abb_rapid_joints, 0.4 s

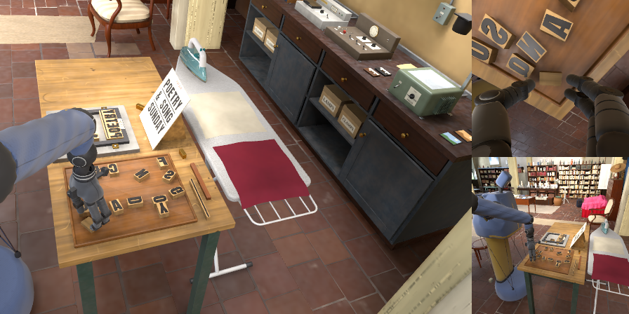R joints 127 53 -139 134 -62 3 -140, 545 -332 920, 1 1 -100, 53 -85 0, 56, tips 0 -40 176, 15 39 178, -15 39 178. Torso joints 678. Base. Camera 507 -1172 1917, 40 65 -64, 91 -37 18
MoveAbsJ [127.0,53.5,-139.4,133.7,-62.3,2.9,-140.2], vmax, fine, tool0;
g_MoveTo 56.2;
Set_thumb [0.0,-40.0,176.2];
Set_index [15.2,38.5,178.0];
Set_middle [-15.2,38.8,178.2];
Set_torso [678.4];
Set_base [0.0,0.0,0.0];

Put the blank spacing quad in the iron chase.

MoveAbsJ [120.0,55.3,-133.7,132.6,-65.5,-0.1,-141.4], vmax, fine, tool0;
g_MoveTo 57.0;
Set_thumb [0.0,-40.4,176.2];
Set_index [15.2,39.0,178.0];
Set_middle [-15.2,39.3,178.2];
